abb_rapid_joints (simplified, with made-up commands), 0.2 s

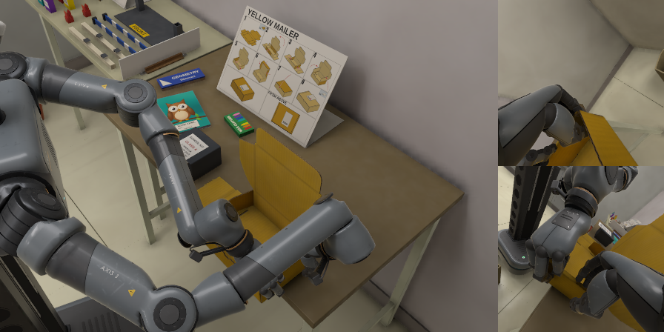R joints 43 57 -25 74 103 -101 -89, 566 -336 906, 2 2 -100, -31 95 1, 29, tips 17 23 123, 26 69 124, 6 67 122, -15 71 121. L joints 88 -7 -95 66 49 -41 31, 492 -342 868, 37 8 -93, -22 97 -1, 6, tips 17 -34 123, 24 -57 125, 6 -56 125, -14 -42 56. Torso joints 629. Base. Camera 231 -826 1833, 28 64 -72, 92 -40 0
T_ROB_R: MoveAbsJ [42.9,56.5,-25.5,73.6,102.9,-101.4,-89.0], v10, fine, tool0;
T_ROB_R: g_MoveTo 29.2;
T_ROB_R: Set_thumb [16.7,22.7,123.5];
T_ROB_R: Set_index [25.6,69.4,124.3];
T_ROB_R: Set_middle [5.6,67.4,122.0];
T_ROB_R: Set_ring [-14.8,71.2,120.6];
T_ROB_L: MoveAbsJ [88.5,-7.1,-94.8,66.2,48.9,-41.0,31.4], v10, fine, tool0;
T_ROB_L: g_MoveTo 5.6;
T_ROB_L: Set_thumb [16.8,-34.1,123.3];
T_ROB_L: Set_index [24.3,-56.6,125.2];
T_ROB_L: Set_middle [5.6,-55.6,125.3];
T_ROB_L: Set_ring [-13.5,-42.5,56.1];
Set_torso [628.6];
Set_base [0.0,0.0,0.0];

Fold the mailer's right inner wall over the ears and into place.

T_ROB_R: MoveAbsJ [43.1,55.2,-27.0,71.3,100.9,-100.6,-90.4], v50, fine, tool0;
T_ROB_R: g_MoveTo 35.0;
T_ROB_R: Set_thumb [16.8,23.0,123.6];
T_ROB_R: Set_index [25.6,72.3,125.3];
T_ROB_R: Set_middle [5.6,76.3,128.0];
T_ROB_R: Set_ring [-15.2,71.6,120.5];
T_ROB_L: MoveAbsJ [88.7,-7.7,-94.7,65.1,50.2,-40.8,30.3], v30, fine, tool0;
T_ROB_L: g_MoveTo 6.9;
T_ROB_L: Set_thumb [16.9,-33.4,123.3];
T_ROB_L: Set_index [24.3,-57.1,125.0];
T_ROB_L: Set_middle [5.6,-56.2,124.9];
T_ROB_L: Set_ring [-13.4,-42.5,56.1];
Set_torso [627.7];
